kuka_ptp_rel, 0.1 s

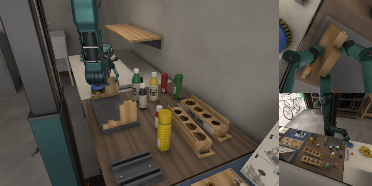R joints -75 -1 106 10 -64 154, 178 357 118, 13 3 -99, 12 -99 -2, 23, tips 0 -11 153, 21 12 153, -21 12 153. Torso joints 841. Base. Camera 61 -741 619, 24 85 -47, 96 -28 -1

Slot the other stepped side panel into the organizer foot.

PTP_REL {A1 -0.04, A2 0.03, A3 -0.35, A4 0.00, A5 0.32, A6 -0.02}
GRIP(8.5)
SET_thumb({thumb_x 0.0, thumb_y -7.6, thumb_z 3.8})
SET_index({index_x 4.2, index_y 2.8, index_z 2.0})
SET_middle({middle_x -5.9, middle_y 4.1, middle_z 2.5})
